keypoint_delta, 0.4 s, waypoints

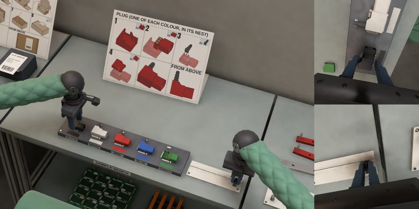R 351 1508 1064, 0 100 0, 94 0 -35, 10. L -243 1485 1295, -1 100 0, -38 0 -93, 44. Base. Camera 1532, 3 73 69, 100 -5 0

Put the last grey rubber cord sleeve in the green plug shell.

R500499500510501496491501504 L497468523500500500498500501 B500500500
